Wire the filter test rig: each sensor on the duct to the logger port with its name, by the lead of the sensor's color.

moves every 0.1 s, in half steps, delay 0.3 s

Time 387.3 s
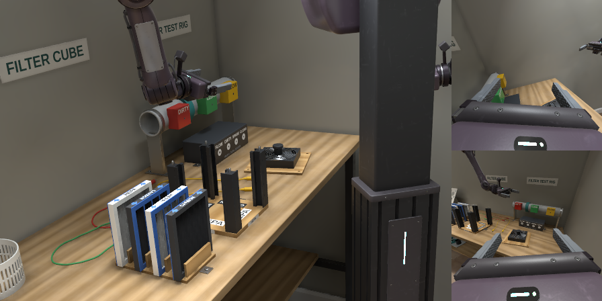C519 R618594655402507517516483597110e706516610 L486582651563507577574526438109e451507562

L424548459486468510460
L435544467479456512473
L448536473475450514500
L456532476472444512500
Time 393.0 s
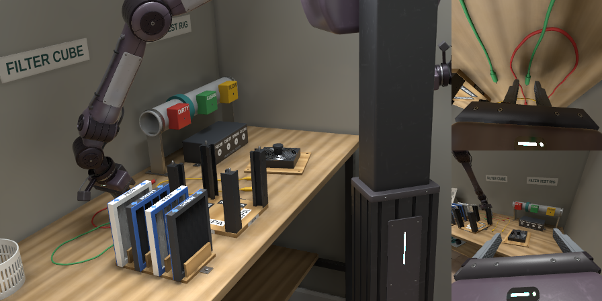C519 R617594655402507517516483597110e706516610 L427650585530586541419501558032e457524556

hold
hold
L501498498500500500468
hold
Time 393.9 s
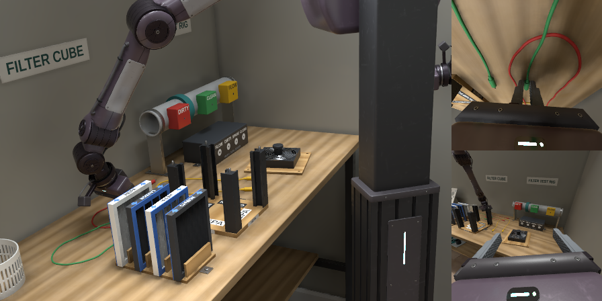C519 R618594655402507517516483597110e706516610 L427653585530587540419501559011e458529557

hold
L503488500
L503476502
L510458510
L522446521
L538440539
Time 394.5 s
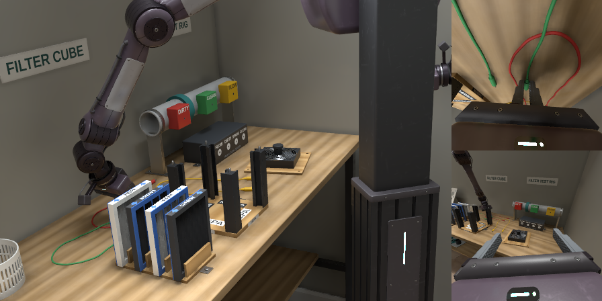C519 R617594655402507517516483597110e706516610 L427651585530587540419501559011e458528557

R503500500 L556438559
L572444575
L580454584
L581464587501496498500
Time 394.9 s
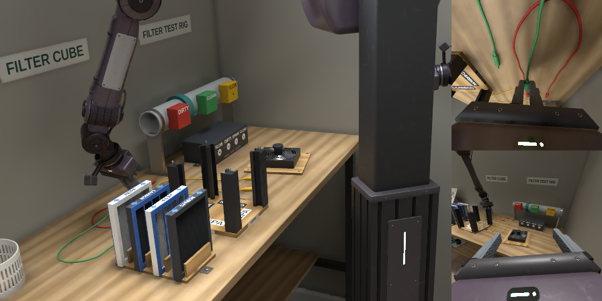C519 R617593655402507517516482597110e706516610 L433640592529587540419500558011e453513557

L583468588501492498500
L581474589502484501500
L581478589502474501500
L580482591503462500500
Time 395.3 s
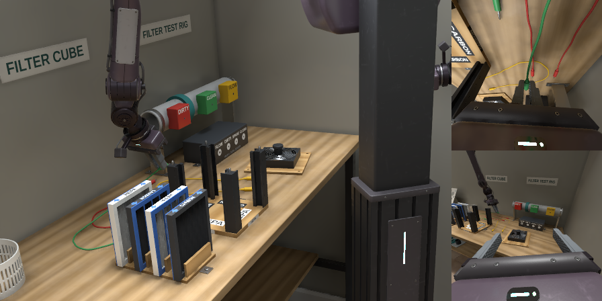C519 R618594656402507517516483597110e706516610 L447632608529587541418501557011e450498565

L579484593504454498500
L576488593504448498500
L575490592503446500500
L576492593503446500500
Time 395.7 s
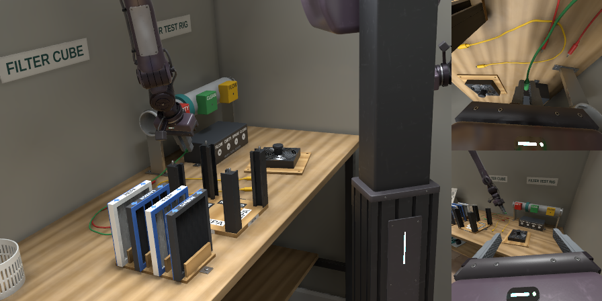C519 R618594655402507517516483597110e706516610 L467627631518586548407500536011e450498565

L575496592502446501500
L573500591502446501500
L574502589502446501500
L577508589503446502500
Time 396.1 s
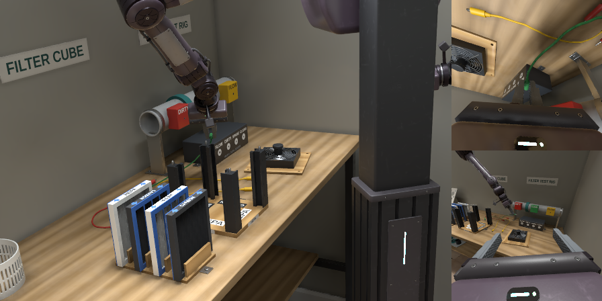C519 R618594655402507517516483597110e706516610 L483625652498585553400501496011e454518560

L578512587503448502500
L578518584502448501500
L574524582502446501500
L571534577503448502500
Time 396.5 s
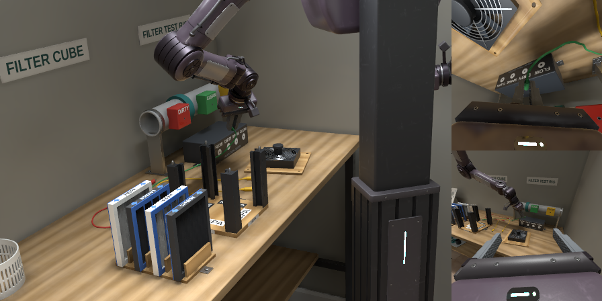C519 R618594656402507517516483597110e706516610 L500627673476584549410500456010e471549567

L561540570503452502500
L543546557502460501500
L524548542502470501500
L503546524503484500500
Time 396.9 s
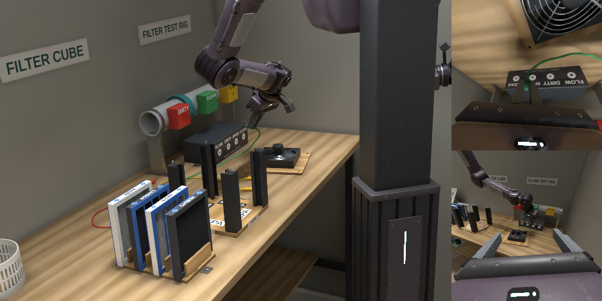C519 R618594656402507517516483597110e706516610 L516633691458583537434500425010e491562593

L488538514501494498500
L477526508
L479512509
L483506507
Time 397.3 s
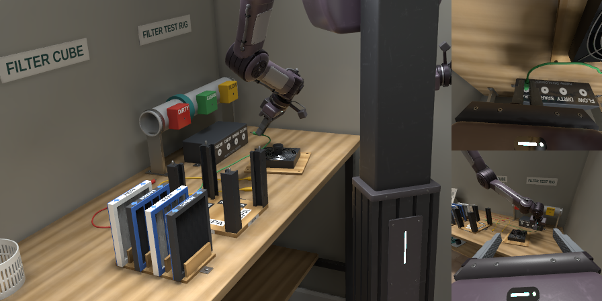C519 R618594656402507517516483597110e706516610 L520643700451582529450500414010e510562609

L488502504
L492500501
hold
hold
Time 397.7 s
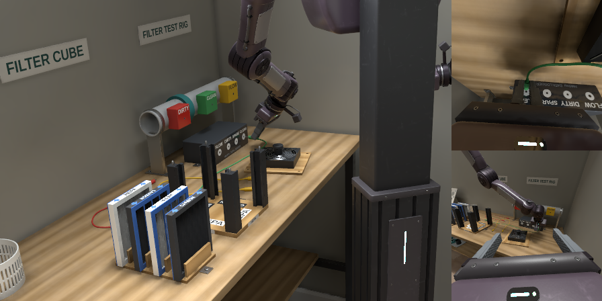C519 R618594656402507517516483597110e706516610 L516646702451583528450500414010e513561611

hold
hold
hold
hold
hold
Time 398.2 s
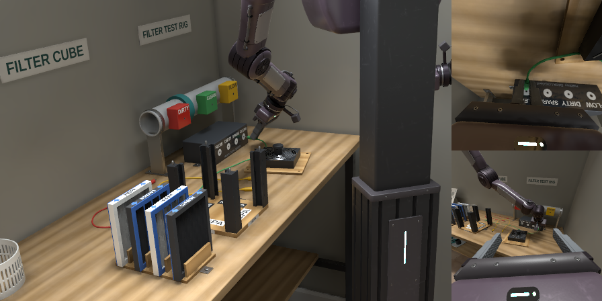C519 R618594656402507517516483597110e706516610 L516646703451582528450500414010e513561612

L497498498
L495498497
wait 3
L501498496
L505498493
L506500492
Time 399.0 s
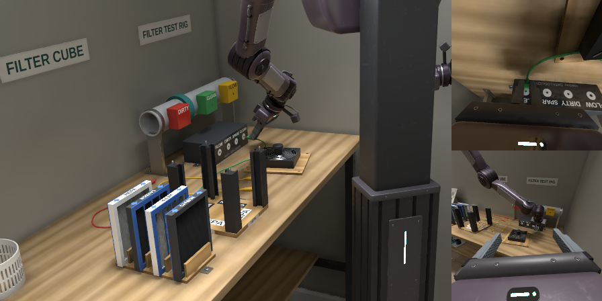C519 R618594656402507517516483597110e706516610 L515646703451583528450500414010e512561611

L509500491e499498504
L509498491502498501500
L502498494
hold
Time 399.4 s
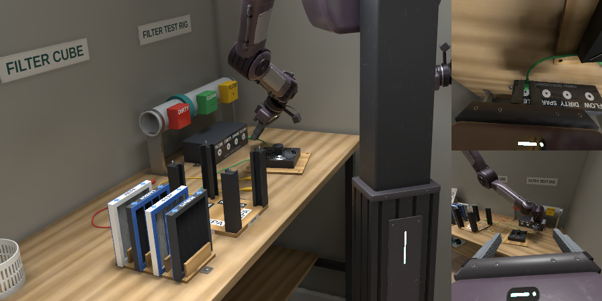C519 R618594656402507517516483597110e706516610 L516646702451582528450500414010e512561611

L497500498
hold
hold
hold
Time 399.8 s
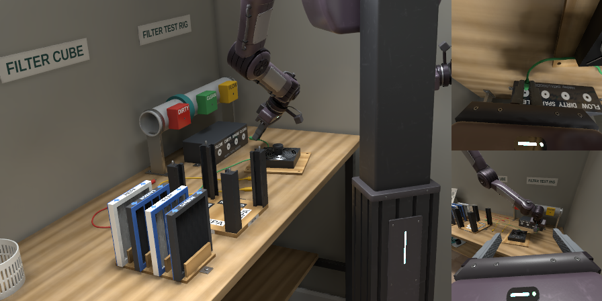C519 R618594656402507517516483597110e706516610 L517646701450582528450500413010e512561611

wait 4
L496496499
L493494503
L490494503
L490496503
L490498503
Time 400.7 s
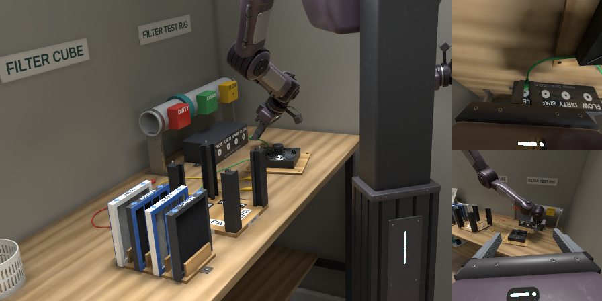C519 R618594656402507517516483597110e706516610 L517646701450582528450500413010e512561611

L490498503
L492498501
L492498501
L485496504502500501500
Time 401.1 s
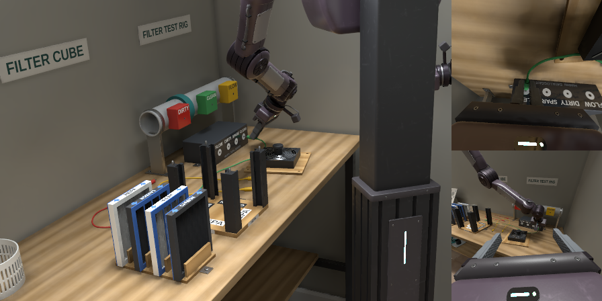C519 R618594656402507517516483597110e706516610 L515646702450582528450500413010e512561612

L479496509
L472496512502500504500
L471496514
L467494516
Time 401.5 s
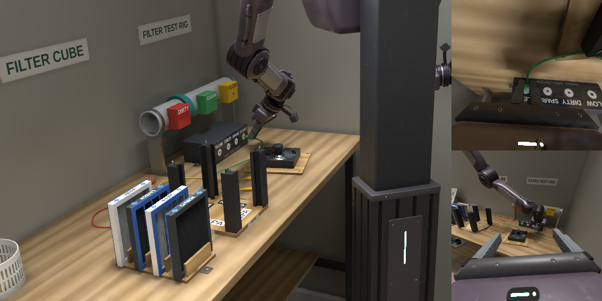C519 R618594655402507517516483597110e706516610 L514646703450582529450500413010e511561612

L465494515505498503500
L472500512
L472504512
L477502508
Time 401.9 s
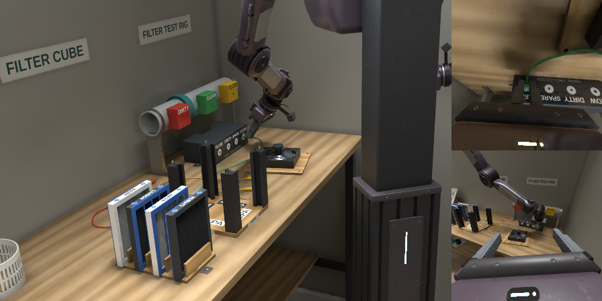C519 R619594655402507517516482597110e706516610 L512645705450582528449499414011e512560613

L482500505503498502500
L493500500502498501500
L501502496
L502502494502500501500
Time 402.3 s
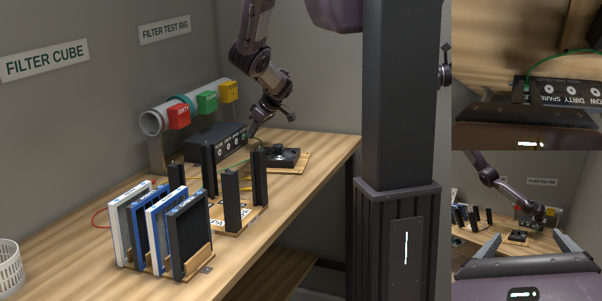C519 R618594655402507517516482597110e706516610 L512645705450582529450500414011e512560613

hold
hold
hold
L499500494498500499510
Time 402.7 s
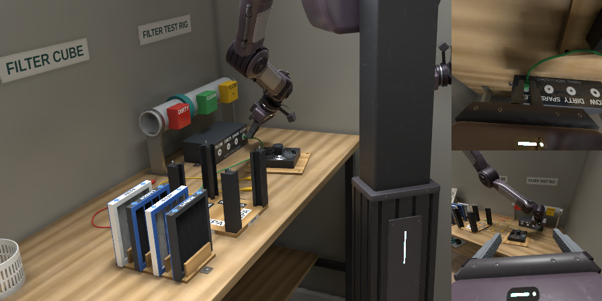C519 R617594656402507517515483597110e706516610 L512646705450582529450500413011e511560613

hold
L502500494
hold
L502500494
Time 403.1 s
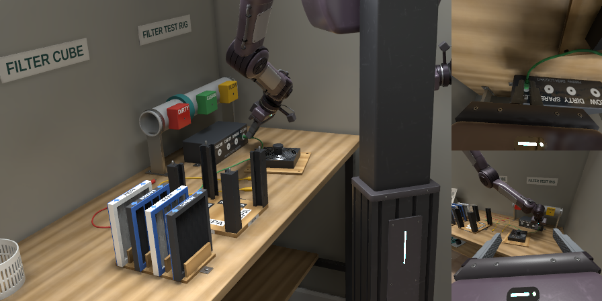C519 R618594656402507517516483597110e706516610 L512646705450582529450500413011e511560613

hold
L500496497500500500511
L503490495
L509482491
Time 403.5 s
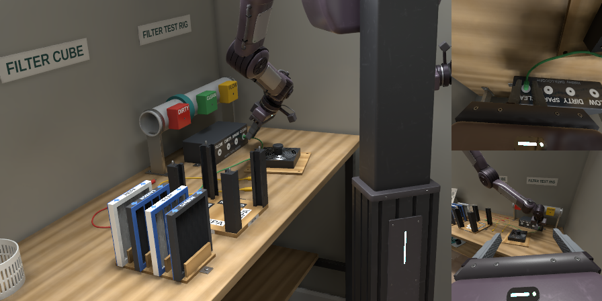C519 R618594656402507517516483597110e706516610 L512646704450582528450500413021e511560612

L512472486
L511462478500504500500
L500458468500512500500
L484460460501520498500
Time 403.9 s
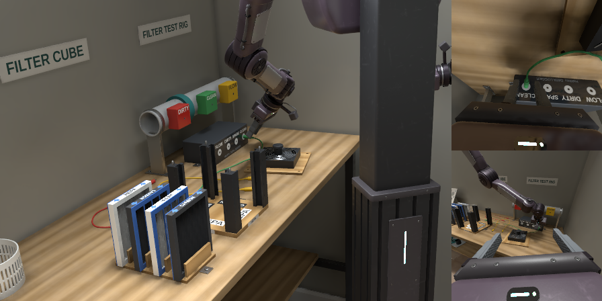C519 R618594656402507517516483597110e706516610 L514643703450582528450500413032e510561611

L466464451500526497500
L453468445498532499500
L448472441498534499500e426486418
L448476439498534499500
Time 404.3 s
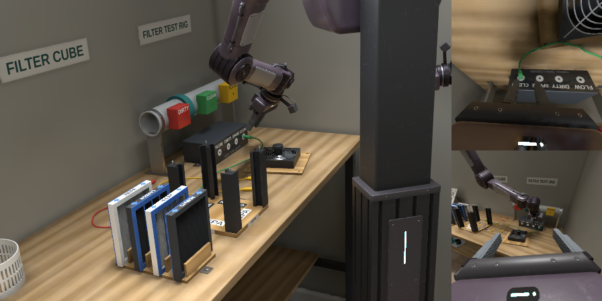C519 R618594656402507517516483597110e706516610 L513634696455582534440500420032e500562603

L448480439498534499500
L448484439498536499500
L446484437498536499500
L445486436498534499500
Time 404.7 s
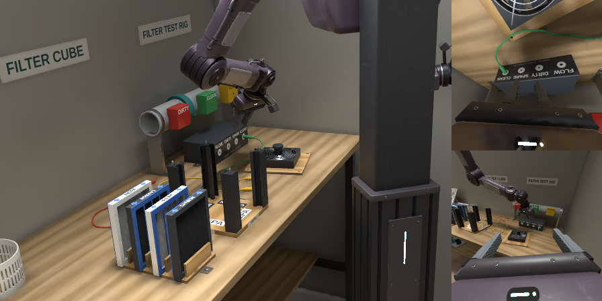C519 R618594655402507517516483597110e706516610 L502629683465583543422500437032e483559584

L445488436498534499500e440430443
L446492435498534499500
L446494435498534499500
L446494435497534500500
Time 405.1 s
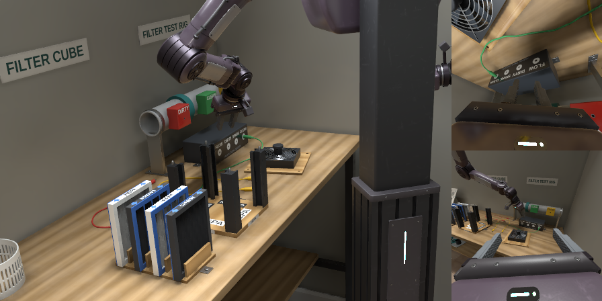C519 R618594655402507517516483597110e706516610 L491625670479584550408500461032e472550565

L449496434497536500500
L449498434498536499500
L447500433498534499500
L447504436498534499500
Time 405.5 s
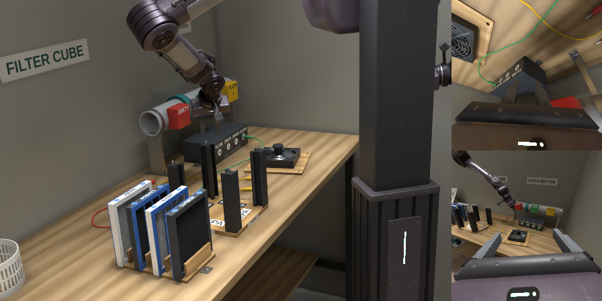C519 R618594655402507517516483597110e706516610 L479624655493585552401500486032e459530557

L449510434499536502500
L449514434499536502500
L450522435497534500500
L453530438497534500500
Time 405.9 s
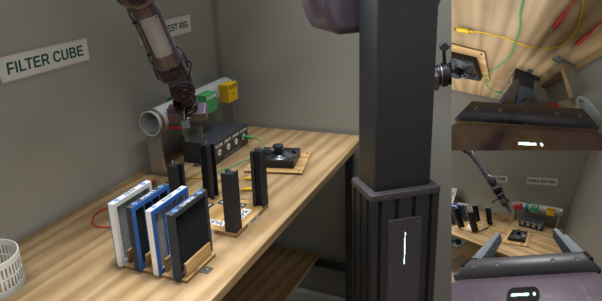C519 R618594655402507517516483597110e706516610 L467625641507586551401500513032e451506561

L461540448500530500500
L468548458500524500500
L481548472499516502500
L492542484499510502500
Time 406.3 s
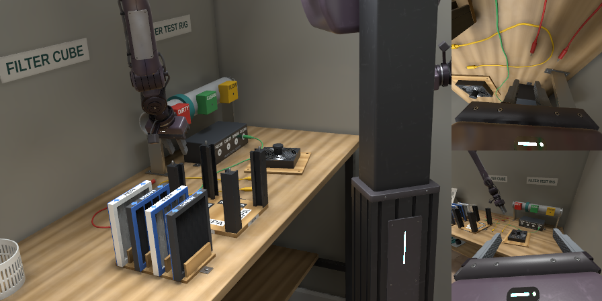C519 R618594656402507517516483597110e706516610 L457630628520587546408500539032e450500565

L499532494
L503520500
L503510500500500500500
hold
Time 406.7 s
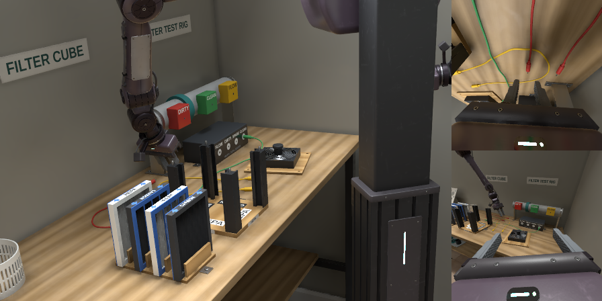C519 R618594655402507517516482597110e706516610 L453641623525587544413500549032e453514556

hold
L500498497
hold
hold
hold
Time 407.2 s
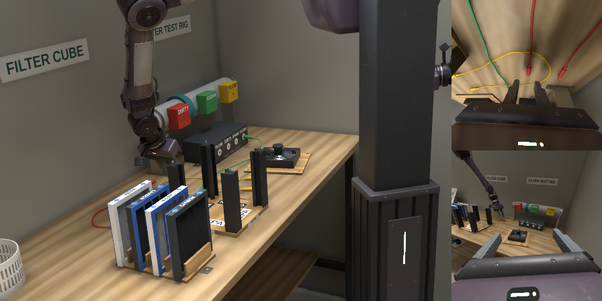C519 R618594656402507517516483597110e706516610 L453643623525587543413500549032e455518555

hold
hold
L503498500
hold
L503498500
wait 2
L500512500
L500526500
L500536500500498500500
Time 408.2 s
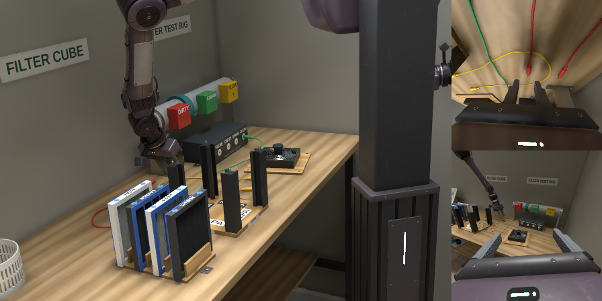C519 R618594655402507517516483597110e706516610 L453643623525587544413500549032e455518555

L499538502
L500532500
L501522498
L501510498
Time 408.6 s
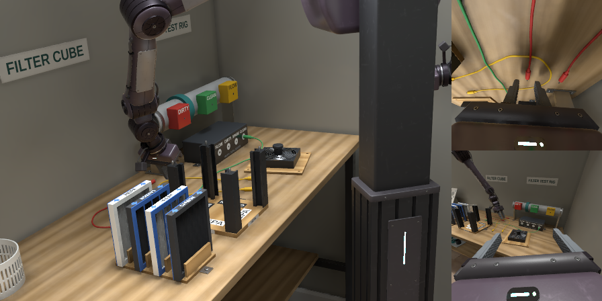C519 R618594655402507517516483597110e706516610 L453648623525586544413500549032e457524555

L501504498
hold
hold
L500498497500500500468
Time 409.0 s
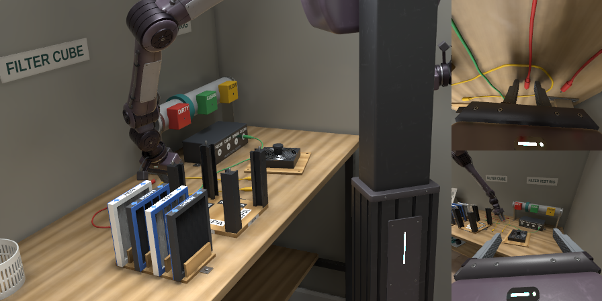C519 R618594656402507517516483597110e706516610 L453653624525586544413500548032e459530556

hold
hold
L501500498
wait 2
L501498498
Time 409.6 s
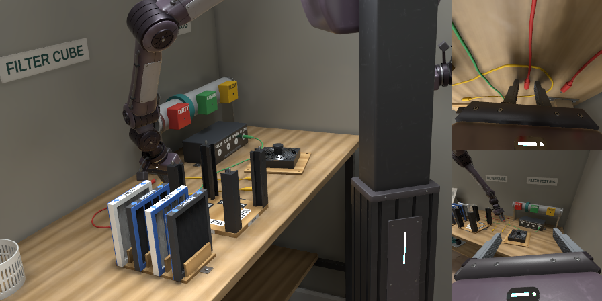C519 R618594655402507517516483597110e706516610 L453653624525587544413500548031e459530556

hold
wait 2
L501488498
L501474498
L505454503
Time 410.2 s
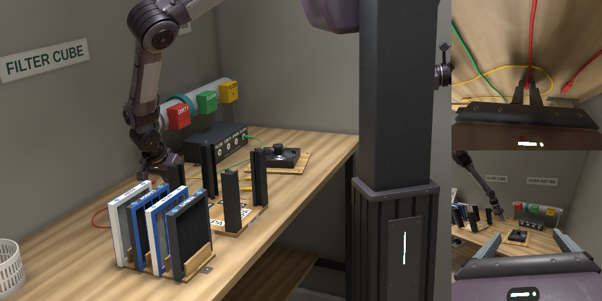C519 R618594655402507517516483597110e706516610 L453654624524587544413500548011e459530556

L511436508
L523418516500500500500
L536408528
L554410541500496500500
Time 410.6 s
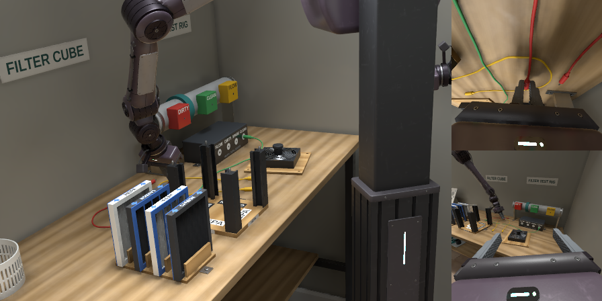C519 R618594655402507517516483597110e706516610 L454646624524587544412500548011e457525555

L566418552500490500500
L572430558501476498500e494436550
L574442562501460498500
L574456565501448498500e501544467
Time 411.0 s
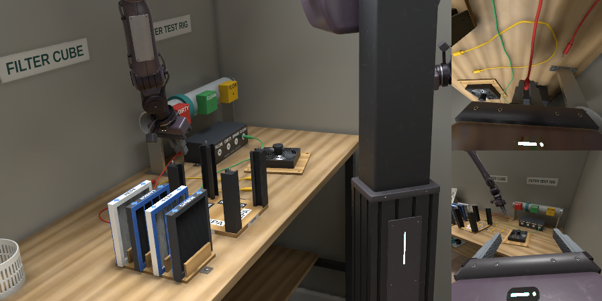C519 R617594655402507517516482597110e706516610 L460630630523587544412500547011e450503562

L571470562500440500500e516614436
L568484563502436501500e532658441
L570494564502436501500e555680475
L571510565500438500500e577682508
